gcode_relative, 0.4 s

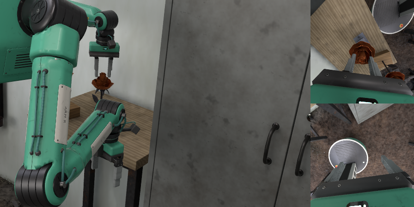R 248 -246 53, 0 0 -100, 0 -100 0, 110. L 487 147 222, 0 0 -100, -88 47 0, 38. Camera -494 -1278 819, 62 69 -38, 77 -63 10

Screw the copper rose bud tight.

T2 G91 G1 X0.0 Y0.0 Z0.0 A0.0 B0.1 C-8.9 S0.0
